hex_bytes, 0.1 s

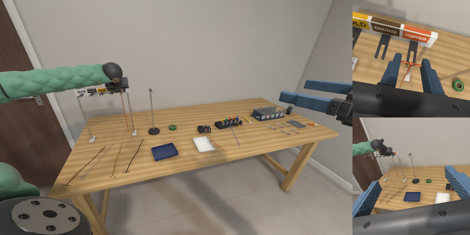R 269 98 297, -55 7 83, 83 -5 55, 110. L -332 269 816, -20 65 74, 96 0 27, 34. Camera 630, 0 48 87, 100 0 0

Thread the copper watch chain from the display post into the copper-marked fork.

8008007FF8008008000008077FC842800800800FFF
